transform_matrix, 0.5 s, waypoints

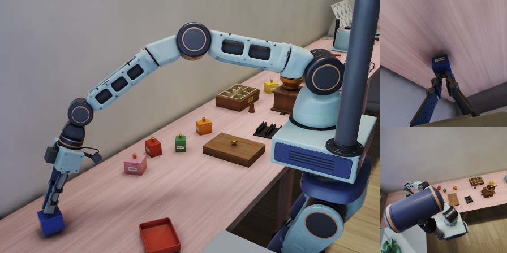R 596 531 859, 20 41 -89, -90 43 -1, 12. Base. Camera -217 1052 1504, 49 -76 -43, -85 -53 -3
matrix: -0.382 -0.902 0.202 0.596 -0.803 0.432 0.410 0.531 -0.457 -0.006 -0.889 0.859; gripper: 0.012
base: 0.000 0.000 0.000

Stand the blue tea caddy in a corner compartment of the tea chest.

matrix: -0.536 -0.798 0.276 0.597 -0.712 0.603 0.360 0.355 -0.453 -0.003 -0.891 0.910; gripper: 0.000
